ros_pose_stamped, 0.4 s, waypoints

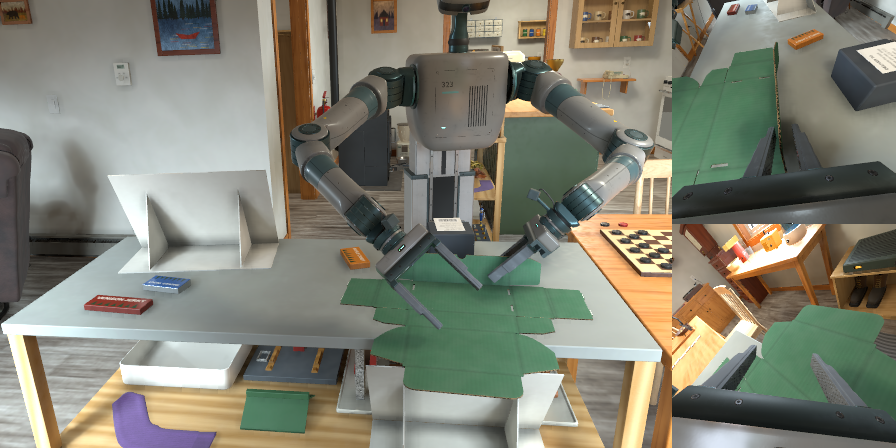R 854 -261 898, 57 59 -57, 23 -78 -58, 100. L 628 -89 852, -22 -67 -71, -95 31 0, 30. Base. Camera 1792 -594 1401, -94 10 -32, 12 99 -4
right_pose: {position: {x: 0.8545, y: -0.2607, z: 0.8982}, orientation: {x: -0.886, y: -0.010, z: -0.324, w: 0.332}}
right_gripper: {position: 0.1000}
left_pose: {position: {x: 0.6282, y: -0.0886, z: 0.8518}, orientation: {x: 0.545, y: -0.746, z: 0.224, w: 0.310}}
left_gripper: {position: 0.0303}
base: {forward: 0.0000, left: 0.0000, turn_left: 0.000}

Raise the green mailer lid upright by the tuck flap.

right_pose: {position: {x: 0.8545, y: -0.2608, z: 0.8980}, orientation: {x: -0.886, y: -0.010, z: -0.324, w: 0.332}}
left_pose: {position: {x: 0.6276, y: -0.0884, z: 0.8517}, orientation: {x: 0.545, y: -0.746, z: 0.224, w: 0.310}}
left_gripper: {position: 0.0003}
